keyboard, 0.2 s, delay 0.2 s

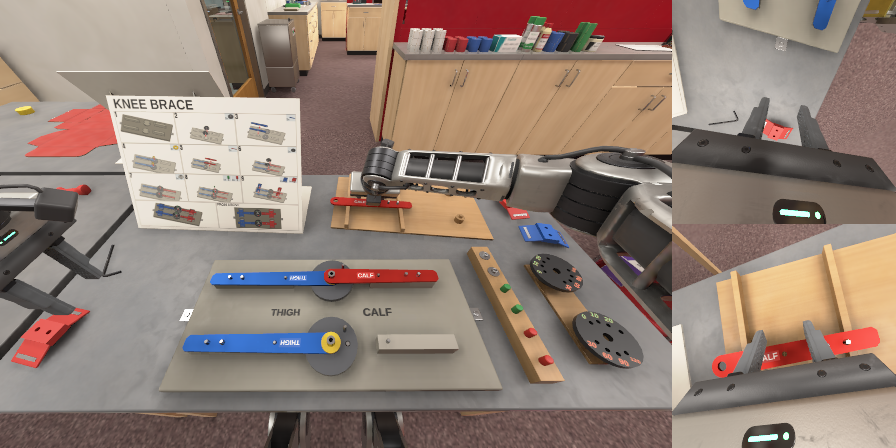R 96 400 480, 6 81 59, 100 0 -10, 52. L -350 278 141, 0 100 0, 1 0 -100, 40. Base. Head 0 47. Camera 429, 0 73 68, 100 0 0

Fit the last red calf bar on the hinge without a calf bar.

R> a1 s4
